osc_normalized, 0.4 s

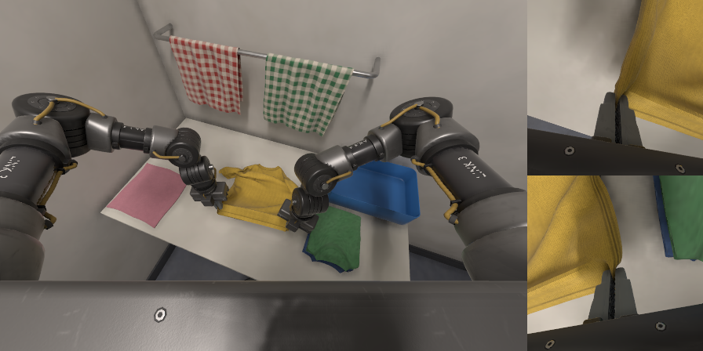R 353 -91 107, 3 12 -99, -49 -87 -12, 3. L 427 164 109, -5 -11 -99, -4 -99 12, 3. Base. Head 0 56. Camera 122 0 758, 56 0 -83, 0 -100 0

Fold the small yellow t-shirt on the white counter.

[0.050, 0.013, 0.203, 0.077, 0.028, -0.397, 0.95, 0.105, -0.006, 0.198, -0.037, 0.061, 0.278, 0.98, 0.000, 0.000, 0.000, 0.000, 0.000]
